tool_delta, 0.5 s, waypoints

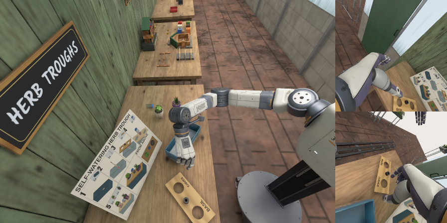R 21 710 304, -18 98 -11, 34 -4 -94, 41, tips 15 8 125, 15 85 125, 7 43 74, -10 40 66, -22 39 59. L 221 545 -92, -78 39 50, 49 -11 86, 96, tips 15 12 123, 21 -106 124, 4 -106 125, -13 -107 122, -28 -104 102. Camera 859, -6 76 65, 100 8 0

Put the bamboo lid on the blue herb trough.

R473612549498507470500t500500500i500500500m500500500r500500500l500500500 L500500500500500500500
